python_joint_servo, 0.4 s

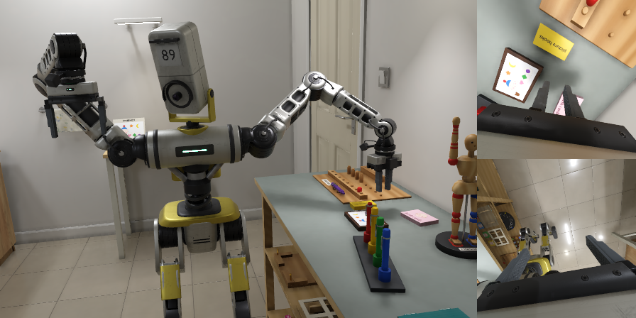R joints 8 139 27 102 -33 105 -151, 282 -289 398, 0 0 -100, 0 -100 0, 110. L joints 39 137 -85 96 -53 58 -35, 74 642 95, 0 0 -100, -26 97 0, 28. Torso joints 333. Base. Camera 1336 -9 559, -96 11 -24, 13 99 -5
right.servo_j([0.137, 2.423, 0.466, 1.775, -0.569, 1.828, -2.638])
right.gripper.move(0.110)
left.servo_j([0.675, 2.391, -1.476, 1.683, -0.918, 1.006, -0.609])
left.gripper.move(0.028)
torso.move(0.333)
base.move(0.000, 0.000, 0.000)

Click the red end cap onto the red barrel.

right.servo_j([0.136, 2.423, 0.466, 1.776, -0.570, 1.827, -2.638])
left.servo_j([0.771, 2.551, -1.718, 1.697, -0.878, 0.965, -0.869])
